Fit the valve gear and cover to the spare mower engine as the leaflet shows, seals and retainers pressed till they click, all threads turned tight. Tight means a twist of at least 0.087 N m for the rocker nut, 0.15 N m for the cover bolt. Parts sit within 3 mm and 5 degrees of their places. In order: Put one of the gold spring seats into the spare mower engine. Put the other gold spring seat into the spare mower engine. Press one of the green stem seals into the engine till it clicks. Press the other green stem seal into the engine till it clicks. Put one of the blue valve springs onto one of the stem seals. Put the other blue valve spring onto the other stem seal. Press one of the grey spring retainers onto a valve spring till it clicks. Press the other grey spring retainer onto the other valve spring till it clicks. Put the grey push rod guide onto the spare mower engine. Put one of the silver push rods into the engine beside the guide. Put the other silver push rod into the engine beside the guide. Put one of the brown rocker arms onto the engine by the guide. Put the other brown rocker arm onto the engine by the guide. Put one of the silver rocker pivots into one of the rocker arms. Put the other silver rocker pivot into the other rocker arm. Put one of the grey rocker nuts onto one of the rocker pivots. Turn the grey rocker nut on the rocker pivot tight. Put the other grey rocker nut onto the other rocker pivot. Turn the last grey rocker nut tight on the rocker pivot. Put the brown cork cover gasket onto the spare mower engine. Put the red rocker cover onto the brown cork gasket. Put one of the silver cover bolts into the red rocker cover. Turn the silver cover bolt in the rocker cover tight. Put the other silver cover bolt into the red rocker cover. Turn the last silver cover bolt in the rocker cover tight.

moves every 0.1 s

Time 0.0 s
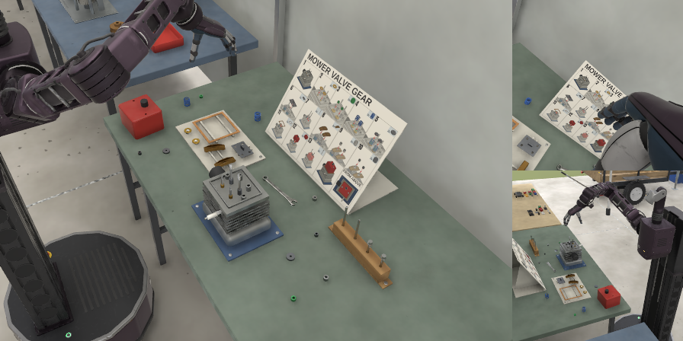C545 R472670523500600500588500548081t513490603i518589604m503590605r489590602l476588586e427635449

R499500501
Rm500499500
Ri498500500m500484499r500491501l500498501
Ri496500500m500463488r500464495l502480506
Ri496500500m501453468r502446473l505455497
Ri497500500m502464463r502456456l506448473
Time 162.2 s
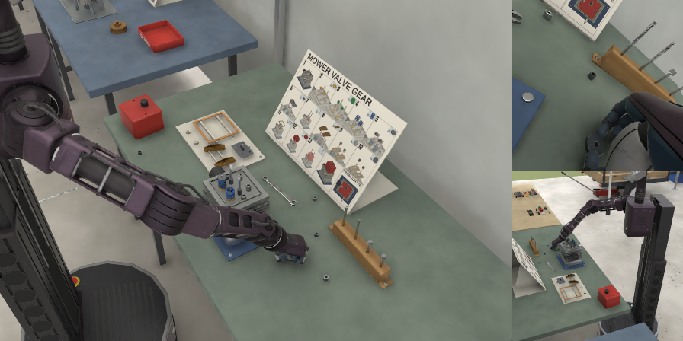C545 R524772444500600499596500527010t514523590i515553592m505537562r492534556l482533550e458684410

Rt500502499i500497499m500500499r500500499
Rt501504498i501496498m500500497r500500497l501500498
R499499501
R499497501t501505499i501495498m500500497
R499495501m500500497r500500498l500500498
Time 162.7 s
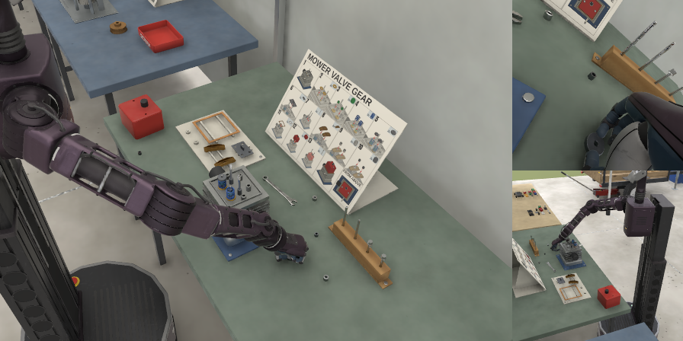C545 R524772444500600499596500527009t515523590i515553591m505537559r492534553l483533548e458684410

R499493501r500500498
R499491501m500500497r500500498l500500498
R499488500
R499487500m500500498r500500498l500501498
R498491500m500500498r500500498
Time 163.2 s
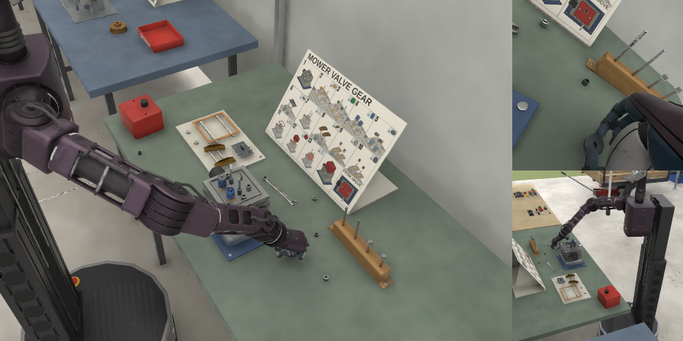C545 R524767444500600499596500527009t515523591i515553591m505537555r492534550l482534545e458681408

hold
Rm500501498r500501498l500501499
R499499501
hold
R498492501e501492498
R497481500
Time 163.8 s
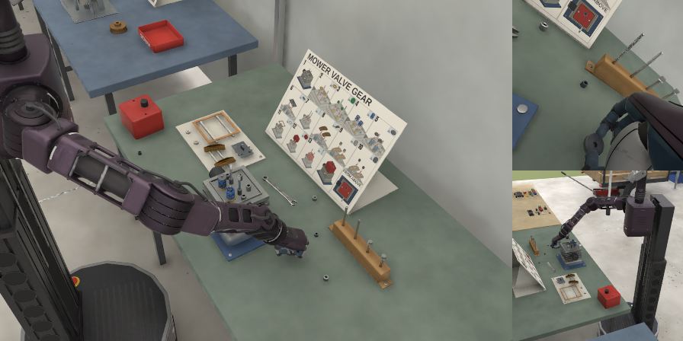C545 R524765444500600499596500527010t515523591i515553591m505538553r492535548l482535543e458680407

R494467498t500505497r499501499l500500499
R488457497500500501500
R482451497500500502500
R475450497e485467471
R469454498500502502500
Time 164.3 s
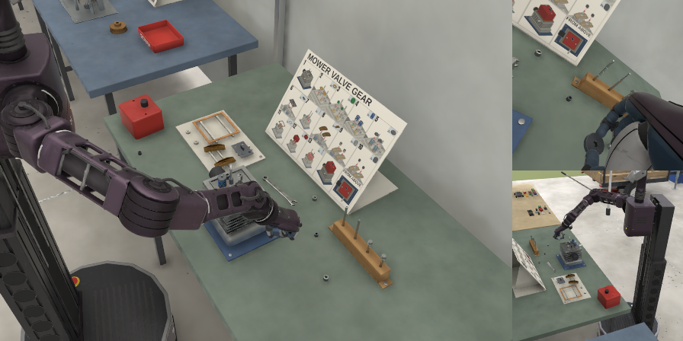C545 R518746442499600499596501527010t515524591i515553591m505538553r491536547l481535543e454667396

R466460501501505503500
R464466505501511503500
R462470509500517503500
R460473517500522503500
R459477526500525503500
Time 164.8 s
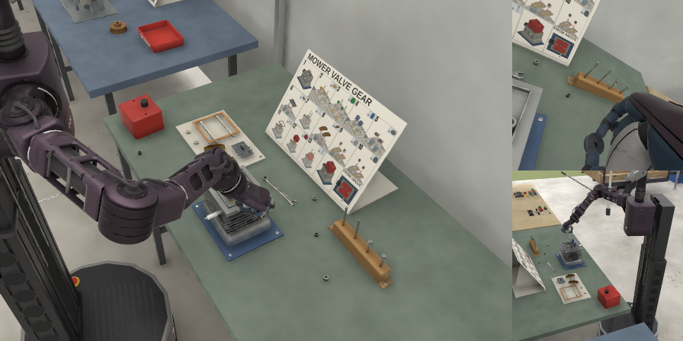C545 R498728446495600502600505502010t515524590i515553591m505538553r491536547l481535543e448660387

R462483534501525503500
R467490540501525502500
R476497538500522502500
R483502533500517502500e527475549
R491505523500511501500e518476538
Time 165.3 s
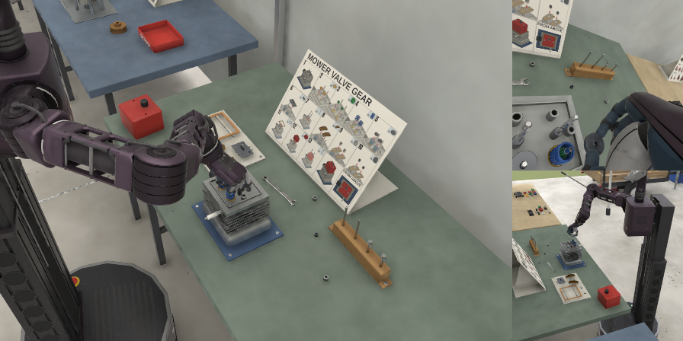C545 R486726462494600505594508467010t514524590i515553591m505538553r491536547l481535543e459655403

R494507516500506501500e511487527
R497506509e506496515
R498503504e502498505
hold
hold
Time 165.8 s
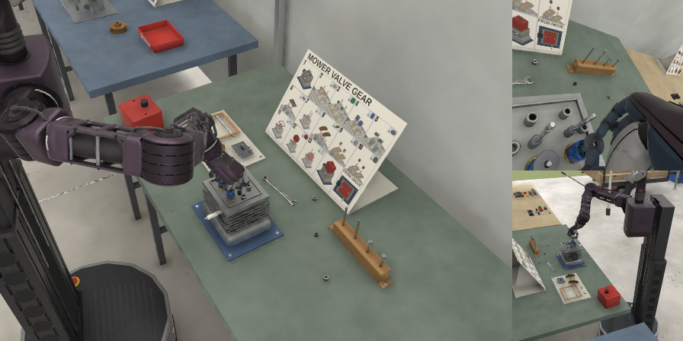C545 R485728465493600505593508464010t514524590i515553591m505538553r491536547l481535543e462652411

R499499501500500500500
hold
R499501502
R498501502499500500500e502495506
R498503502e502493506
R499503501e501493505
